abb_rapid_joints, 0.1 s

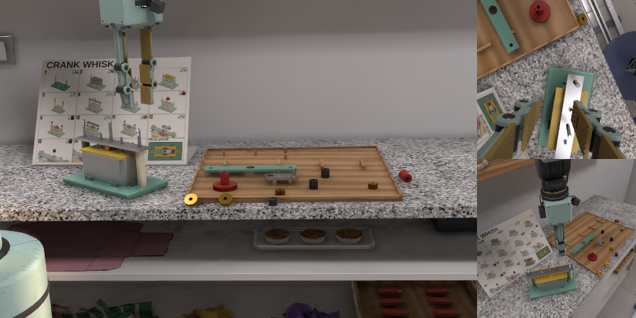R joints 65 11 122 1 47 98, 260 -492 219, 1 0 -100, -28 96 0, 48. Torso joints 49. Base. Camera -1131 209 492, 79 -55 -27, -58 -81 -3
MoveAbsJ [65.4,11.1,122.1,1.1,46.7,97.7], vmax, fine, tool0;
g_MoveTo 48.4;
Set_torso [48.9];
Set_base [0.0,0.0,0.0];

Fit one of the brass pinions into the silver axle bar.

MoveAbsJ [70.2,12.9,120.3,-0.3,46.6,93.4], vmax, fine, tool0;
